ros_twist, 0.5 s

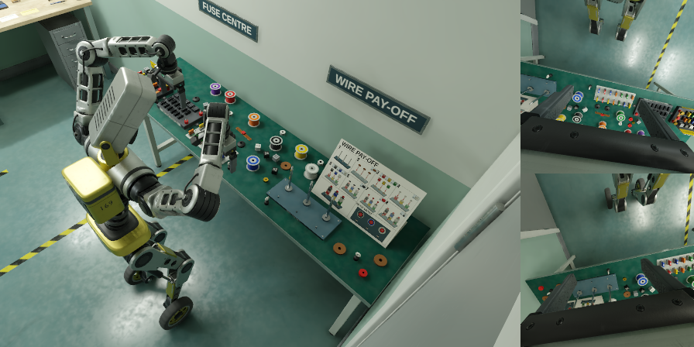R 297 -273 436, 0 0 -100, 0 100 0, 110. L 339 45 500, 0 0 -100, 0 100 0, 110. Base. Camera -200 -902 1315, 48 43 -77, 70 -71 4

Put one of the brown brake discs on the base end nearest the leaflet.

right_twist: {linear: {x: 0.000, y: -0.002, z: 0.000}, angular: {x: 0.00, y: 0.00, z: 0.00}}
right_gripper: {position: 0.110}
left_twist: {linear: {x: 0.000, y: 0.000, z: 0.000}, angular: {x: 0.00, y: 0.00, z: 0.00}}
left_gripper: {position: 0.110}
cmd_vel: {linear: {x: 0.089, y: -0.009}, angular: {z: -0.417}}
